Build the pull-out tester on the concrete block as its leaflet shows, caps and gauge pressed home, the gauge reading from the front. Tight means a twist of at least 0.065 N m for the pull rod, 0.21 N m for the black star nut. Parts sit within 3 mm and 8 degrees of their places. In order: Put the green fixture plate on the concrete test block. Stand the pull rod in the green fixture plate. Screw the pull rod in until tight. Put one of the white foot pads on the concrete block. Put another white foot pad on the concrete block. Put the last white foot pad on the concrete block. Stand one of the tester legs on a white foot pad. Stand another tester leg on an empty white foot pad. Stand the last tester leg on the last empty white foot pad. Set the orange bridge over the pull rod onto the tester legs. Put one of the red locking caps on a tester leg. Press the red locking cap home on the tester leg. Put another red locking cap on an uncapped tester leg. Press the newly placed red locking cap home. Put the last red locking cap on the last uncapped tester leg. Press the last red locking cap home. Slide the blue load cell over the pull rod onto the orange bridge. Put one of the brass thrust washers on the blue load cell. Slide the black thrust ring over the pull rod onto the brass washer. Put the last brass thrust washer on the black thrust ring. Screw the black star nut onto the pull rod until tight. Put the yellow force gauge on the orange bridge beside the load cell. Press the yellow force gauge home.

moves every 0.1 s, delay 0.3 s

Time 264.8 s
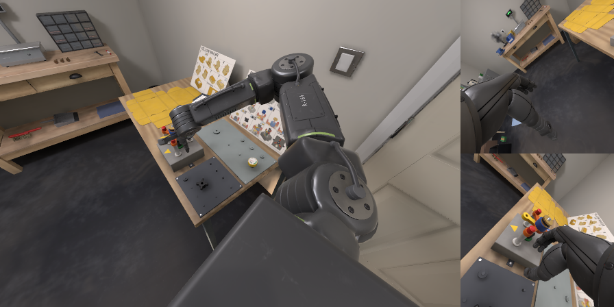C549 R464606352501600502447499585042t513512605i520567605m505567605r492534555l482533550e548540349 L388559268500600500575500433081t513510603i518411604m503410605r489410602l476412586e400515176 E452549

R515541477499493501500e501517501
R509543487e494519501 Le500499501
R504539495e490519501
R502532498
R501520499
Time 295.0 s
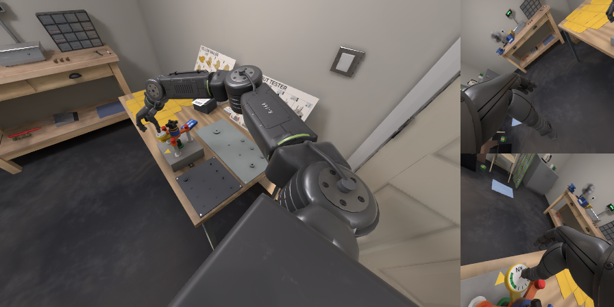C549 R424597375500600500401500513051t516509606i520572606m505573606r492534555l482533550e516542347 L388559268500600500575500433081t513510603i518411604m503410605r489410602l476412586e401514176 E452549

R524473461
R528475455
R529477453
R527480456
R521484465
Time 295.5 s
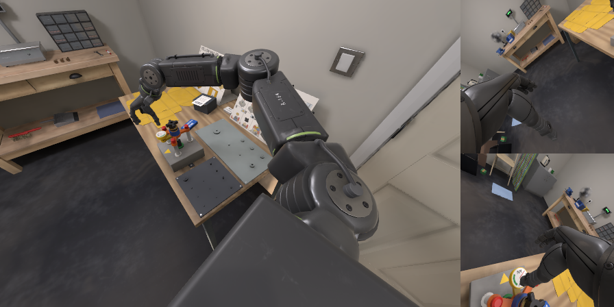C549 R429583365499600500401499513069t513499605i520580606m505580606r492534555l482533550e527532348 L388559268500600500575500433081t513510603i518411604m503410605r489410602l476412586e401514176 E452549

R516488474
R509493485
R505497492
hold
hold
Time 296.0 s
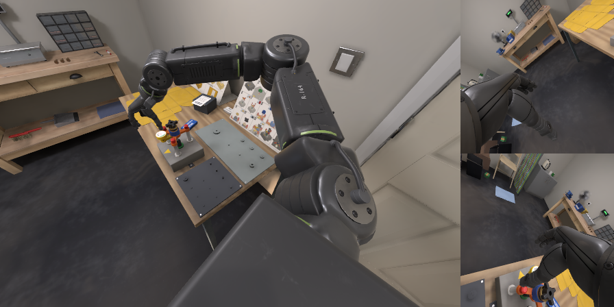C549 R438576350499600500401499513070t512498604i520580606m505580606r492534555l482533550e537528348 L388559269500600500575500433081t513510603i518411604m503410605r489410602l476412586e400514176 E452549

hold
hold
hold
hold
hold
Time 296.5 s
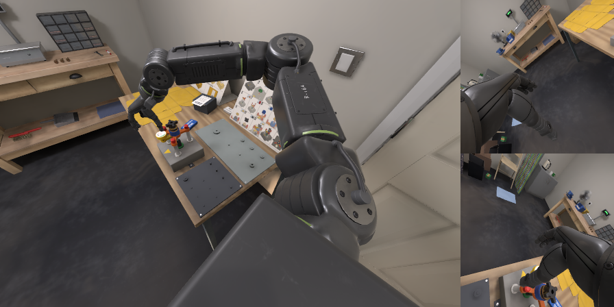C549 R439576349500600500401500513070t512498604i520580606m505580606r492534555l482533550e537528348 L388559268500600500575500433081t513510603i518411604m503410605r489410602l476412586e400514176 E452549

hold
hold
hold
hold
hold
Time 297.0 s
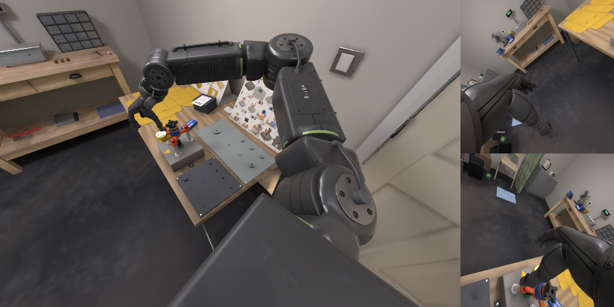C549 R439576349500600500401500513070t512498604i520580606m505580606r492534555l482533550e537528348 L388559268500600500575500433081t513510603i518411604m503410605r489410602l476412586e400514176 E452549

done
